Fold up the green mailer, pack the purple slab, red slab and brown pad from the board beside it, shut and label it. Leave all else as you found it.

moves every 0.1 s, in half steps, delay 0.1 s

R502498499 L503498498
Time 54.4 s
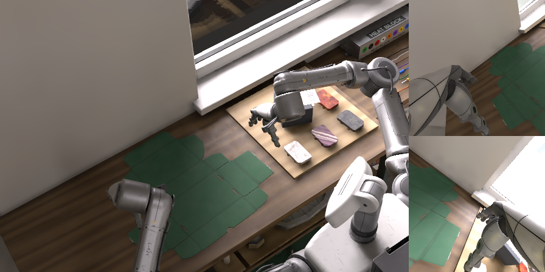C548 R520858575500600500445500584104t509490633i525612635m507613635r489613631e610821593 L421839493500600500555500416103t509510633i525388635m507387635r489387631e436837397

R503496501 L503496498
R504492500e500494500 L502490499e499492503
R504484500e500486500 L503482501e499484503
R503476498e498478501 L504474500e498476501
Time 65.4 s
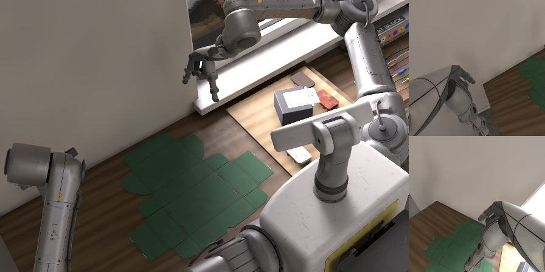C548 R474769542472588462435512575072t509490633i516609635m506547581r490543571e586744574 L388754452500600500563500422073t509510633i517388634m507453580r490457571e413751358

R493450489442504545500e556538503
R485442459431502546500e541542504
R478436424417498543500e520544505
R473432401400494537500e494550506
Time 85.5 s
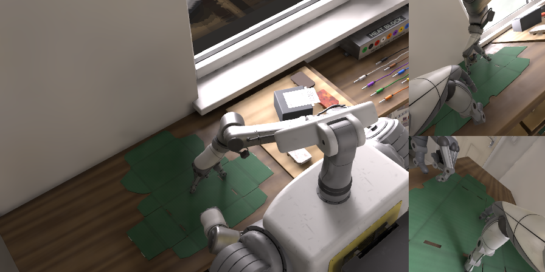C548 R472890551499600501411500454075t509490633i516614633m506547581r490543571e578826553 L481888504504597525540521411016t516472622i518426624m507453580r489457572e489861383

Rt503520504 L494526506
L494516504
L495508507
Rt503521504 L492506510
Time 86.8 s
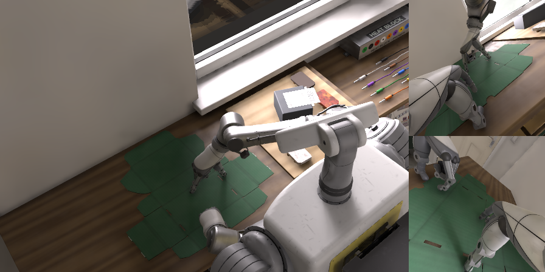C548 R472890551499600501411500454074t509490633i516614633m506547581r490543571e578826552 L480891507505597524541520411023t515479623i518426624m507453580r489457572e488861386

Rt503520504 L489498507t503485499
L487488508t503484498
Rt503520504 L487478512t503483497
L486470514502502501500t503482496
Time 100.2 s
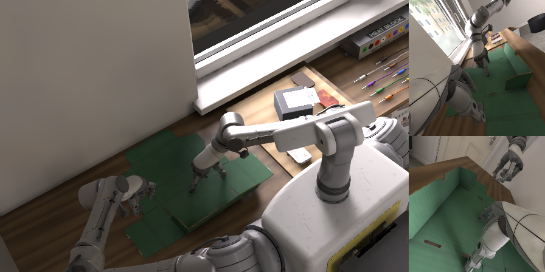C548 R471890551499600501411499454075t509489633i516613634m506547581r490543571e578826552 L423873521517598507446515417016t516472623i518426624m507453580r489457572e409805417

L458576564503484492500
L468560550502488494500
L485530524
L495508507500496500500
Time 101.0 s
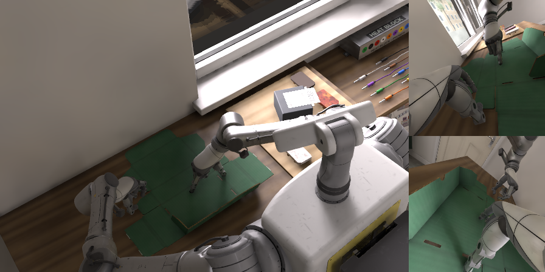C548 R471890551499600501411499454074t509489633i517613634m506547581r490543571e578827552 L416886532522597510455519413016t516472623i518426624m507453580r489457572e415813429

L500520500
Ri504485504 L499536497
L501536498
L500522500
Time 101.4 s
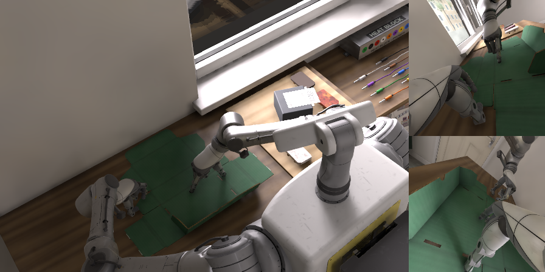C548 R472890551499600501411499454074t509489633i517613634m506547581r490543571e578826552 L416890532522597510455519413016t516472623i518426624m507453580r489457572e417815430

L503510503
L504506506
L511506510t500501500
Rt503518504 L517506512
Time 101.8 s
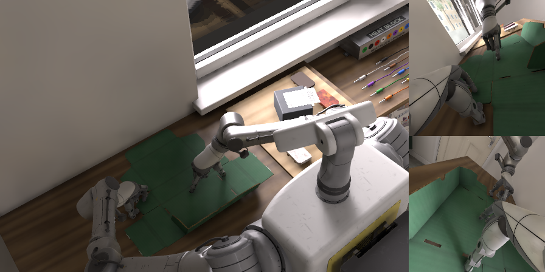C548 R472890551499600501411499454074t509490633i516613634m506547581r490543571e578826552 L416892532522597510455519413016t516472622i518426624m507453580r489457572e418816431

L516506510e500498506
L514504507
L511498504t501494500
L511490504t501493500
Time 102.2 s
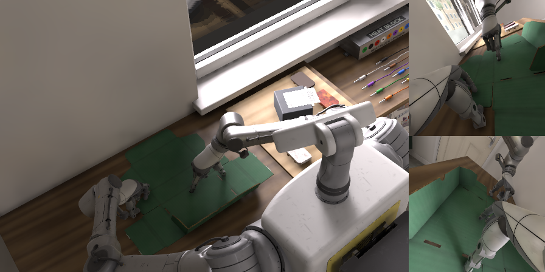C548 R471890551499600501411499454075t509489633i516613634m506547581r490543571e578827553 L417891533521597510455519413022t515478622i518426624m507453580r489457572e417815432

L511482506t502491500
L512472508t502489499
L515466512t502488498
L521464514t503486497
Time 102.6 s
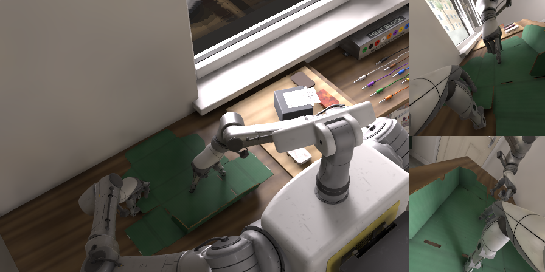C548 R471890551499600501411499454075t509489633i516613634m506547581r490543571e578827553 L418887534521597510455519413023t515480624i518426624m507453580r489457572e415812430

L527466520t503484497
Rt503520504 L534470525t503483497
L542474530t503482497
L547482534t503481497
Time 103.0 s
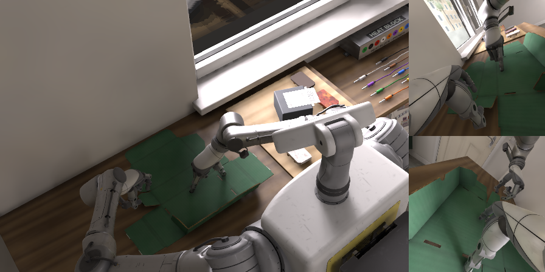C548 R471890551499600501411499454075t509489633i516613634m506547581r490543571e578827553 L422879536521597510455518413021t515478622i518426624m507453580r489457572e413809430

L549504534t503483498
L546520531t501493500
L544524530t500502502e516512527
Rt503520504 L544526530t498508504
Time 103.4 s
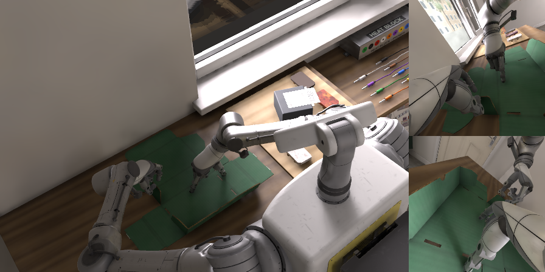C548 R472890551499600501411500454075t509489633i516613634m506547581r490543571e578827553 L432879543522597510455519413001t519458618i518426624m507453580r489457572e416810435

L542526532t498509503
L539532528t498510503
L532540524t498509502
L525542519t499507501
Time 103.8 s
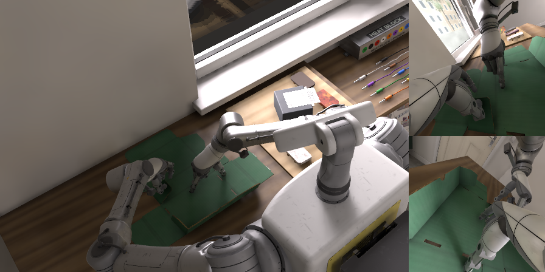C548 R472890551499600501411500454075t509489633i516613634m506547581r490543571e578826553 L440885549522597510455519413012t517469622i518426624m507453580r489457572e421814441

L513528511t499505501
L503506503
L486476491
Rt503519504 L472450482
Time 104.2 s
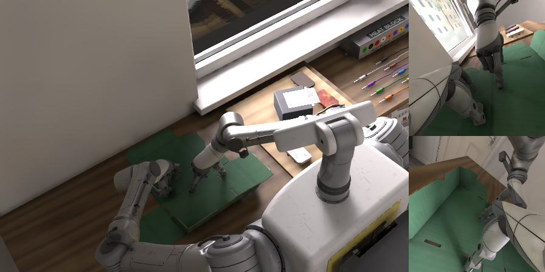C548 R472890551499600501411500454075t509489633i516613634m506547581r490543571e578826553 L442888550522597510455519413018t516474623i518426624m507453580r489457572e422815441

Rt503518504 L461442473e461462467
L454450467t500499499
Rt502517504 L446456455500504500500t500498499
L444462442500506500500
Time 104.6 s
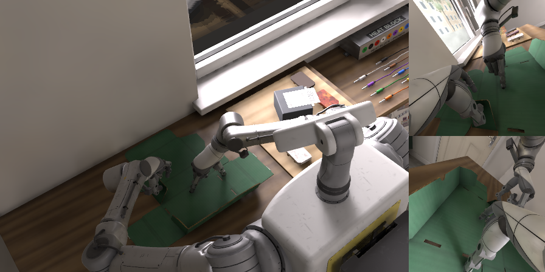C548 R472890551499600501411500454075t509489633i516613634m506547581r490543571e578827553 L434877544521597511455519413018t516474623i518426624m507453580r489457572e414808433

Rt502516504 L450480425499512497500
L460498414499518497500
L466510410501522498500
L468516410501524498500
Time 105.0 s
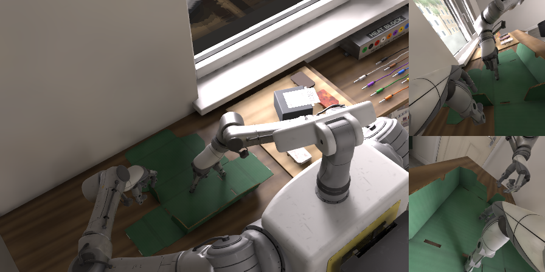C548 R471890551499600501411499454074t509489633i516613634m506547581r490543571e578827553 L424873527522597509447520418017t516473622i518426624m507453580r489457572e410807420

L472528412499524497500e496502458
L473540414498524499500
L474548417498524499500
L476548424499522497500
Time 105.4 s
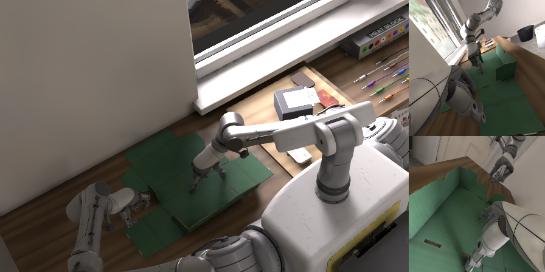C548 R471890551499600501411499454074t509489633i516613634m506547581r490543571e578827553 L418879509524597506434521428017t516473622i518426624m507453580r489457572e410808411

L485532452499514497500
Rt502515504
hold
hold
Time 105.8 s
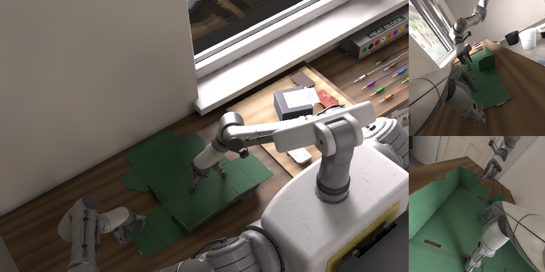C548 R471890551498600501411499454074t509489633i516613634m506547581r490543571e578827553 L415885500525597504429522433017t516473622i518426624m507453580r489457572e410810409

L499526497
L496546492
L498542495
L500522500
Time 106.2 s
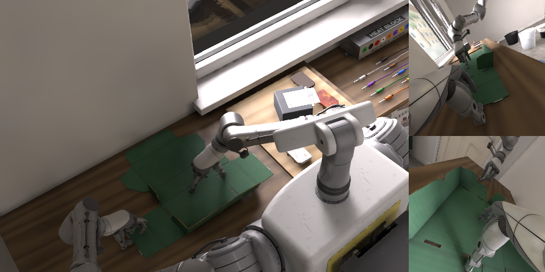C548 R471890551498600501411499454074t509489633i516613634m506547581r490543571e578827553 L415890499526597504429521433017t516473622i518426624m507453580r489457572e412813411

L503510503
L507506505
Rt502514503 L513504511
L517504512
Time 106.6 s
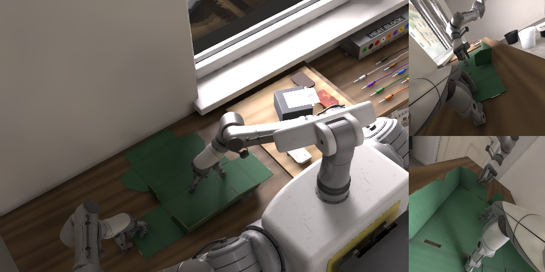C548 R471890551498600501411499454074t509489633i516613634m506547581r490543571e578827552 L415892499525597504429521433016t516473622i518426624m507453580r489457572e413814411

L515504512
L510504508t500499501e499498504
Rt502516504 L509498505
L507490505
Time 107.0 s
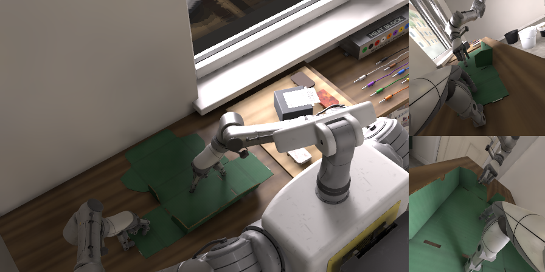C548 R471890551499600501411499454075t508488632i516612634m506547581r490543571e578827553 L417891501525597503428520433019t515476622i518426624m507453580r489457572e412813412

Rt502517504 L509480505t501495500
L510470508t501493499
L513464511
Rt503518504 L518462515t502491498
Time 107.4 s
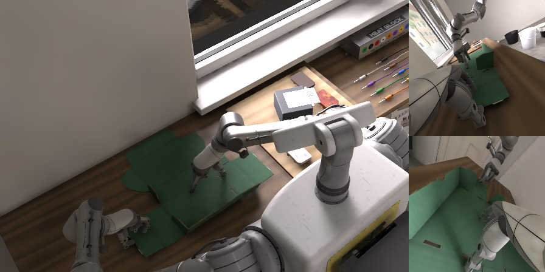C548 R471890551499600501411499454075t509488632i516612634m506547581r490543571e578827553 L418887501525597503428521433022t515478624i518426624m507453580r489457572e411810410

L523462519503498497500t502489498
L528466523505498493500t502487498
R512542496 L532472524507500492500t503486497
Rt503519505 L535480527507500492500t503485497
